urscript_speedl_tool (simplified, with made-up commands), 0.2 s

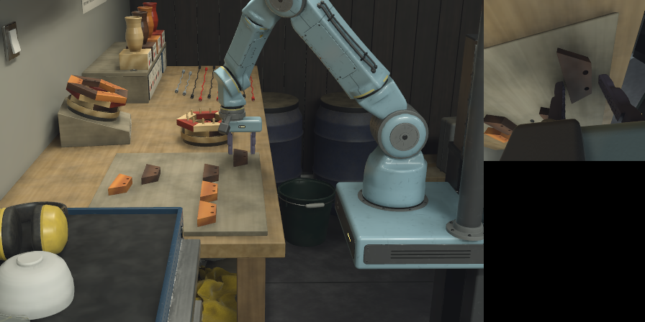R -26 559 1634, 0 100 -1, 100 0 0, 48. Camera 603, 0 34 94, 100 0 0

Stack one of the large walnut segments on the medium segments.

speedl(in_tool([0.000, 0.007, 0.046, 0.00, 0.00, 0.00]), a=5)
rq_move(86)
